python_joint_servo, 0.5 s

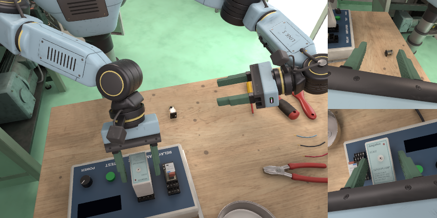R joints 96 -15 -113 44 -97 61 66, 625 94 1033, 53 0 -85, 0 -100 -1, 62. L joints 74 47 -74 43 -36 112 -108, 478 331 1079, -32 -88 -36, -93 36 -5, 62. Torso joints 346. Camera 835 123 1487, -63 10 -77, 20 98 -4
right.servo_j([1.675, -0.254, -1.980, 0.770, -1.693, 1.064, 1.150])
right.gripper.move(0.062)
left.servo_j([1.287, 0.824, -1.283, 0.748, -0.620, 1.949, -1.877])
left.gripper.move(0.062)
torso.move(0.346)

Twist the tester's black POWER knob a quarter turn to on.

right.servo_j([1.817, -0.135, -1.867, 0.911, -1.553, 1.244, 1.133])
right.gripper.move(0.059)
left.servo_j([1.287, 0.823, -1.283, 0.748, -0.620, 1.948, -1.876])
